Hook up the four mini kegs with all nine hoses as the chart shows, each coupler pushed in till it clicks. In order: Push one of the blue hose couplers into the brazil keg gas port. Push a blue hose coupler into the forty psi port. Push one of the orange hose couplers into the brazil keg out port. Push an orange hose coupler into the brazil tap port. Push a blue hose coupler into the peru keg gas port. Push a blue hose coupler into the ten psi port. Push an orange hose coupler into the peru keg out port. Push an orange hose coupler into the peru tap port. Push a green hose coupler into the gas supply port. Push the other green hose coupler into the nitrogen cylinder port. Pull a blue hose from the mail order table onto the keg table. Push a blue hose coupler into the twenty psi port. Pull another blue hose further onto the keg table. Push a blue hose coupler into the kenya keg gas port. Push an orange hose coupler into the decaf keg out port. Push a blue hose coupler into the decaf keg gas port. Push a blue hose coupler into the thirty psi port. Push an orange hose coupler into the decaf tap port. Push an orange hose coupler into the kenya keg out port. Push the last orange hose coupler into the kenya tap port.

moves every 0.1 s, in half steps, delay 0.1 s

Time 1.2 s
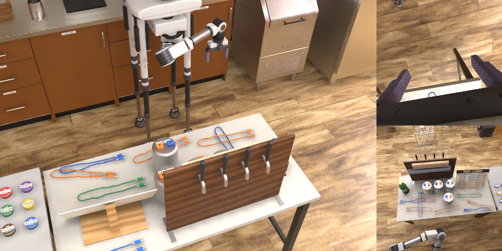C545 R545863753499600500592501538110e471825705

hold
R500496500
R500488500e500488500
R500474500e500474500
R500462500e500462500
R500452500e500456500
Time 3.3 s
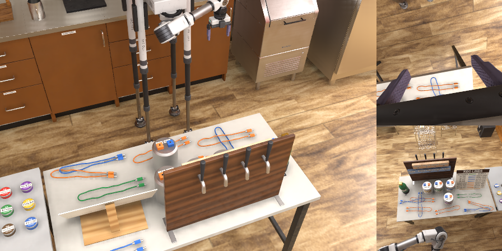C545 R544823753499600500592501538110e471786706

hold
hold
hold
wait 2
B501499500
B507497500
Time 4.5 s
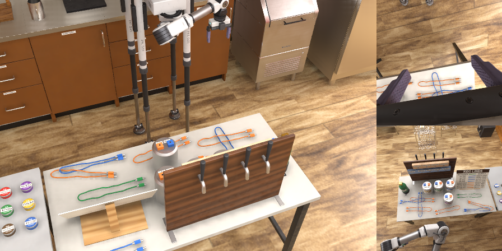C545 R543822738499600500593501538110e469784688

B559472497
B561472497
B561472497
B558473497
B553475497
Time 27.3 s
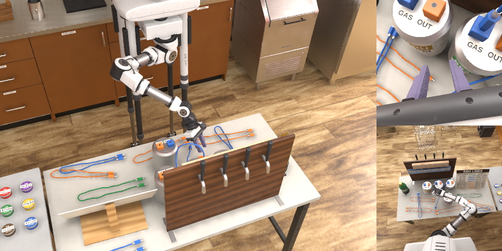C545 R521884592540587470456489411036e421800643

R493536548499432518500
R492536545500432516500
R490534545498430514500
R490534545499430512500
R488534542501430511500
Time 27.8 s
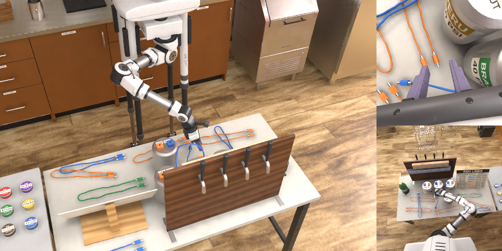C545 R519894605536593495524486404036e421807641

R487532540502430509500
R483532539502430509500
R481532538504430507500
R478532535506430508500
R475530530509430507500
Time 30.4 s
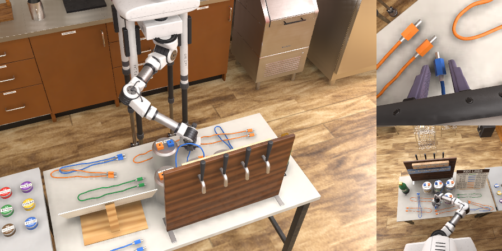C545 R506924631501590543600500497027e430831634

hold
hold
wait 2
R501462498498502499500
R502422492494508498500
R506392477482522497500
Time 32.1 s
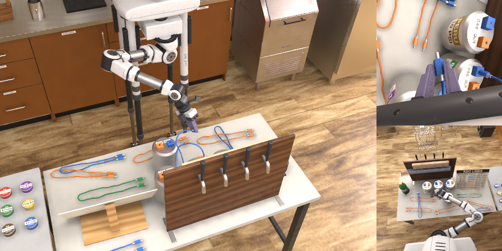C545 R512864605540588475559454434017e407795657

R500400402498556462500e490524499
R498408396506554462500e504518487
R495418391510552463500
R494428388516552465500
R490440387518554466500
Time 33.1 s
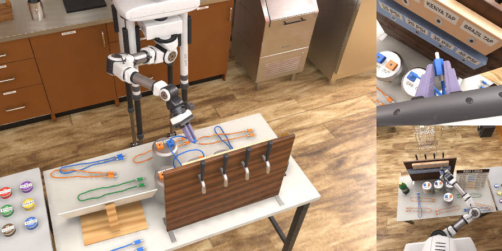C545 R506831551543570443444471422017e417797647

R458598455521560477500
R462606465518556480500
R466600466515550483500
R479576465510536488500
R496556462507522491500
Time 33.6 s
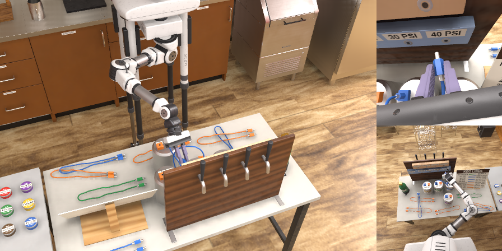C545 R498852541528572437412494453017e419803643

R508534457503512497500
R514526458
R512512472
hold
hold
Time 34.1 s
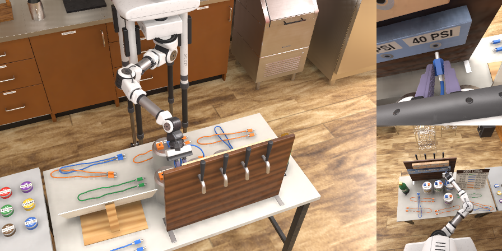C545 R499862531524574437407499463017e427809637

hold
hold
hold
R501500496
R502500492
R503502488
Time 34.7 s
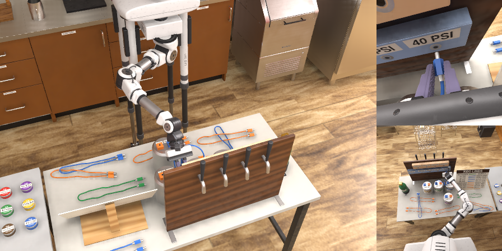C545 R499862530524573437407499463017e427809636

R505500489
R505500491
R503500490
R502500492
R504500493
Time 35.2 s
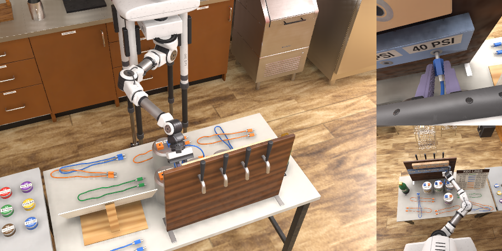C545 R500862528524573437407499463017e430810635

R502500492
R502500492
R502500494
hold
hold
R503502490496500499500
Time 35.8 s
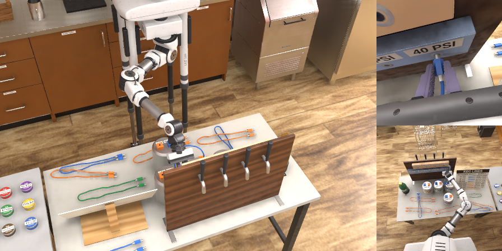C545 R500862527524574437407499463017e431810634

R507504483
R508504479497500497500
R508504479
R509506474496500499500
R509506474
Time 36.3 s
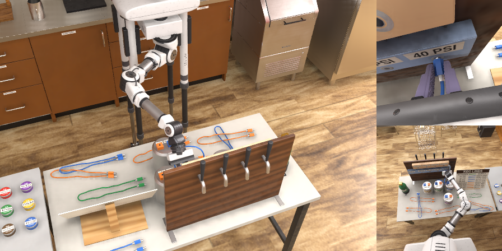C545 R501862525525573436407499463018e433812633

R508506477494500498500
hold
hold
hold
R505504483496500499500
R503504490498500499500
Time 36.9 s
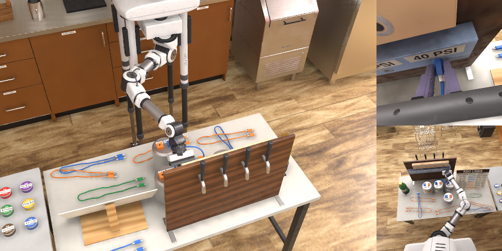C545 R501862525524573437407499463017e433812633

R502502494500500500500
R501500498
R500500500
hold
hold
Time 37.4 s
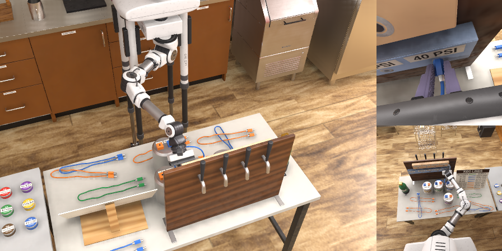C545 R501862525524574437407499463017e433811633

hold
hold
R500500500500500500518
hold
hold
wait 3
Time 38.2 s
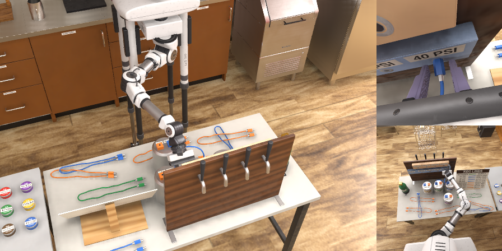C545 R501862525524574437407499463035e433811633

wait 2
R492470521
R485436546
R491410568498494501500
R506410576496486505500
R525434575490468512500
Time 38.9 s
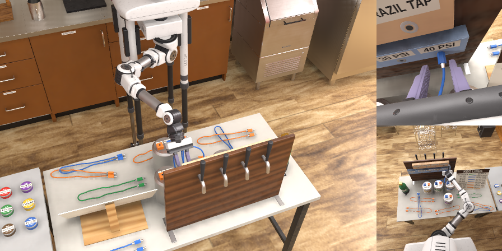C545 R500846537526573436409497459035e424801640

R539460569483450516500
R544478564476440518500
R544484560472438519500
R545488556467440520500
R543488554466442519500
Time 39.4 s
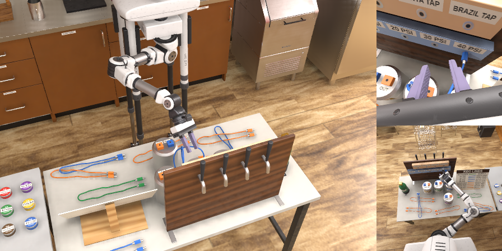C545 R511839553545565439441470425035e415800647

R543488555464444519500
R544490560462444518500
R547492563461446520500e481504516
R550492568459448520500
R552494573459448520500
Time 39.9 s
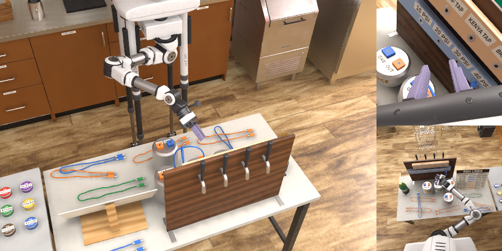C545 R523836569563554445488436424035e410802651

R555498578461448520500
R558500583461448522500
R562500590461446522500
R564504597461446520500
R569508602463444521500
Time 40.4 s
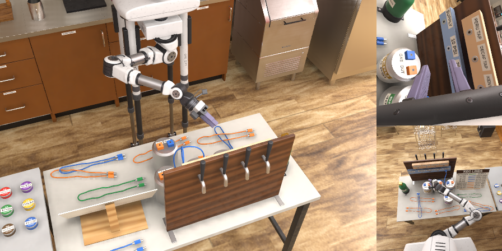C545 R538836591577550460533416456035e410801651

R572514607465444521500
R573520610467442520500
R572532607466444519500
R570542600462444516500
R565554595460446516500
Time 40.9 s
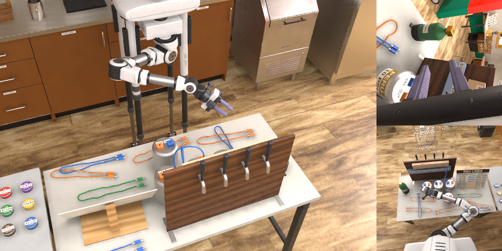C545 R556843619581556484557418508035e420801643

R561564587458448515500
R556576582456448517500
R555584578456448517500
R552592573456450517500
R550598568456450517500
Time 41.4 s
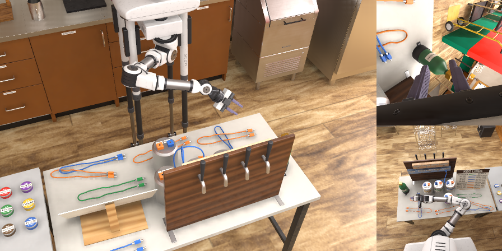C545 R571863640577564498551441563035e439803632

R546606565456450517500
R544610560458448517500
R544612558458448517500
R542610557458448515500
R542608559463448515500
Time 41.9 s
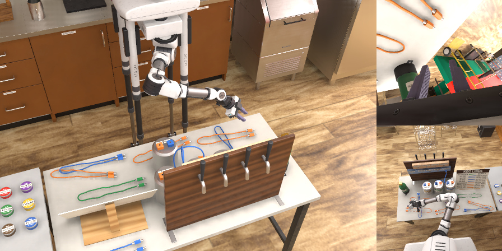C545 R582888654567574505522474594035e461807626

R539602554465448513500
R533586545472456511500
R524564534479466509500
R513534520488482505500
R504512507
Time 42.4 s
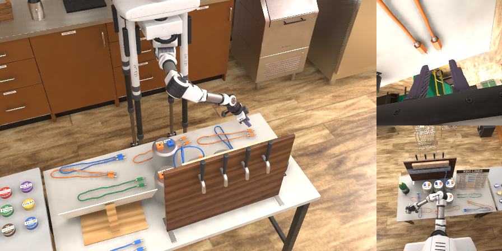C545 R591911666557582509484500599035e491812627

R498502499500500500500
hold
hold
R504522499500494500500
R507544498500490500500
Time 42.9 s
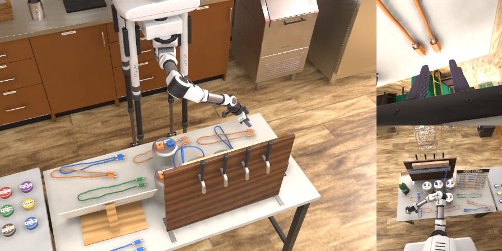C545 R591913666557582510483500598035e492813627

R509554498500490500500
R509548498500492500500
R508542500
R506536502
R504522501
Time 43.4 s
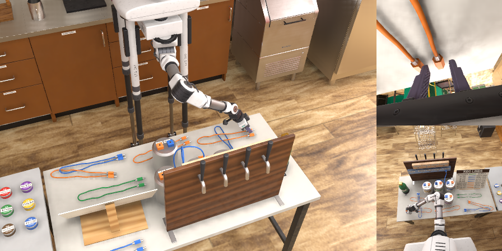C545 R593925666556582513477500597035e496821627

R502508501
hold
hold
R500500500500500500465
hold
hold
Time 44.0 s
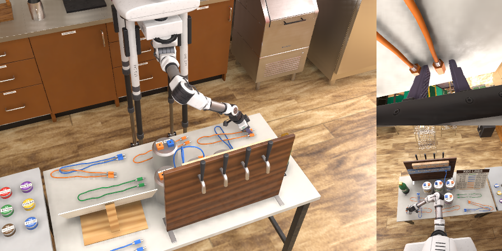C545 R593926666556582513477500597030e496822627

hold
hold
hold
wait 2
R499462498501500498500
R493422494504502495500
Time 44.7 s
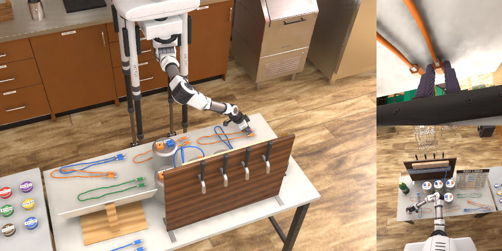C545 R593925666556582513477500597017e496822627

R482392483509506484500
R469382471512510472500
R461376462516512465500
R457374459518512464500
R456372457521512462500
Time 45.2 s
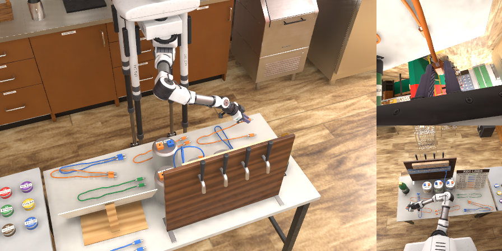C545 R585893658575565515485494599017e466812625

R456372457521512460500
R454372456521510460500
R454372458523508461500
R454370458521508462500
R454370458518508466500
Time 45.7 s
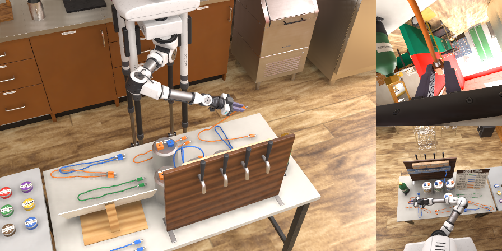C545 R574860648593534517490479597017e435808633

R454368458515510469500
R455368460512512472500
R454370462506514477500
R454370464501516482500
R455370467495522488500
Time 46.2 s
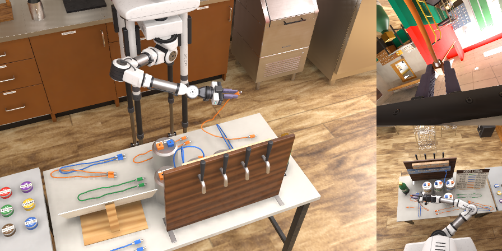C545 R562827638599512508496474596017e417798646

R456370471489528495500
R459370476481536503500
R460374479471542508500
R466384482465546515500
R468394487460548516500e495460532
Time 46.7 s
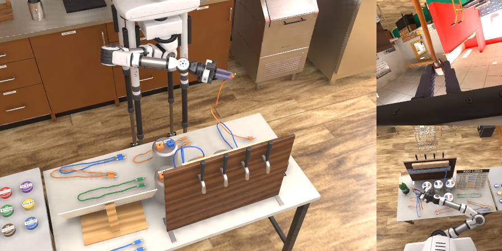C545 R551795632595515473528495596017e406789662

R472398490458550515500e510472507
R471400492457550513500e523482484
R471406492457548511500e534478476
R473414492460542508500e537474477
R480430497467534505500e535478479
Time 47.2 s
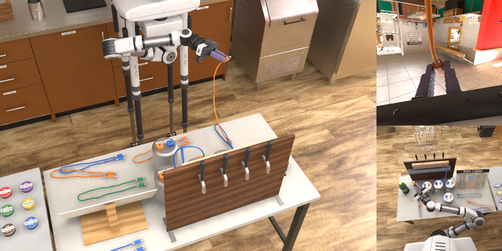C545 R544772630576508435560529574017e410783661

R486450498476524504500e531486479
R494474498487514501500e519496483
Re506498493
hold
R500500500
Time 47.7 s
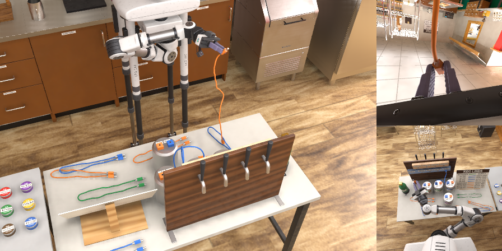C545 R542763629565499424570540559017e416779658

hold
hold
R493512488518500495500e506534471
R488526476540500490500e507550458
R485538465558502487500e507544467
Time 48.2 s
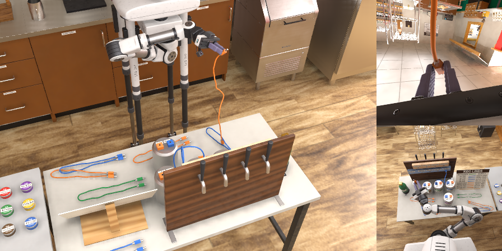C545 R540766627565507424571529564017e417785653

R482540462564506487500e503528480
R479540465568512486500
R477540464568516486500
R479542463568518488500
R479542463566522487500
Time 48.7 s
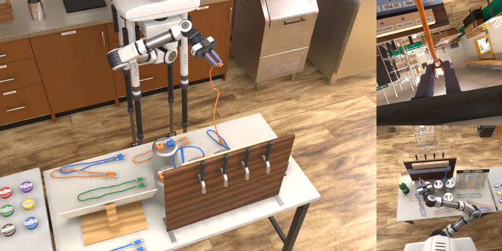C545 R536775619561539431578486561017e418789650

R477542463564528487500
R477544464561532488500
R477546464560536487500
R477548464554542484500
R475550462549546482500
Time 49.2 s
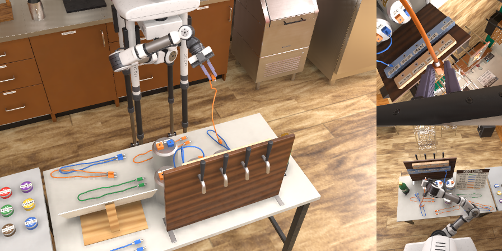C545 R529788608550569447585449513017e421790647

R475554462545550479500
R475558462539554478500
R477560463534556474500
R479560463529558471500
R481560466523558469500
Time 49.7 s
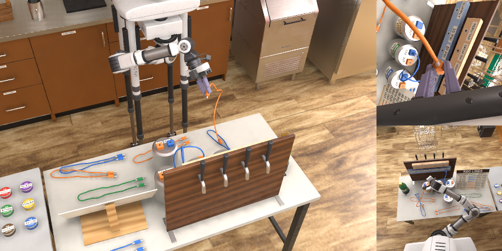C545 R523803598541576450564437456017e419794647

R481562466520558466500e481534501
R481562466518558464500
R481562464517558461500e479528507
R481562464515558461500e478522511
R481562466516556459500e482536505
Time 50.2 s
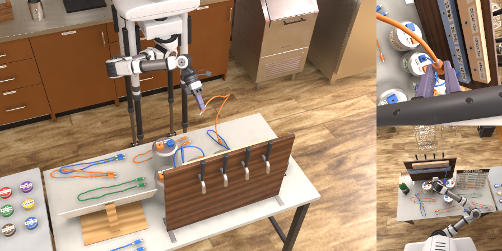C545 R518819589537572442509435425017e413801648

R481564466514556458500e486550498
R481564464514556456500
R482562466514554456500
R481562466513552454500
R481564466513552454500
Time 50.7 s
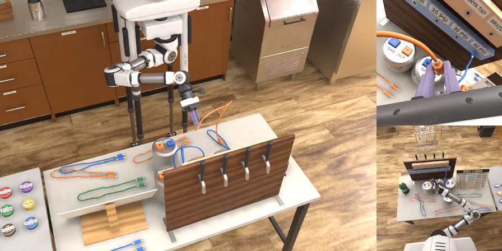C545 R513835580533566433449453428017e410817647

R481564466511550451500
R482564466511550451500
R481572466510550449500
R482580468510546451500
R487596478508532465500
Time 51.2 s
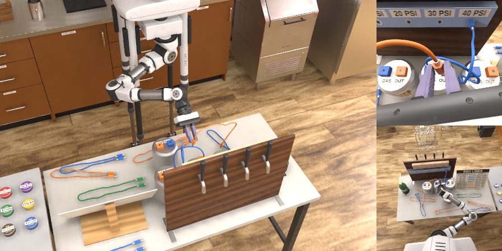C545 R508854571530559425410492457017e411843649

R494600486503516482500
R497576474
R499542458
R502514449
R502502449
